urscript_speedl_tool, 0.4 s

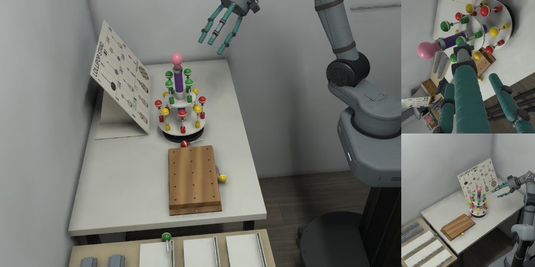R 7 618 1227, -55 65 -52, -2 62 78, 70. Base. Camera 906, -3 63 78, 100 4 0

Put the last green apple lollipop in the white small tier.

halt
